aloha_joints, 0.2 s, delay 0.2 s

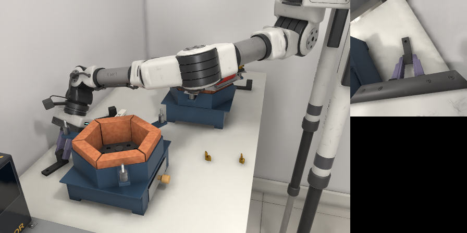R joints -59 90 106 76 119 76 -97, 833 337 812, 16 50 -85, 95 -31 0, 21. Torso joints 630. Base. Camera 306 975 1369, 25 -83 -50, -96 -28 0
[-1.031, 1.566, 1.856, 1.331, 2.081, 1.322, -1.696, 0.19, 0.630, 0.000, 0.000, 0.000]

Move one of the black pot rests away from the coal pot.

[-1.034, 1.620, 1.819, 1.412, 2.046, 1.394, -1.732, 0.00, 0.630, 0.000, 0.000, 0.000]
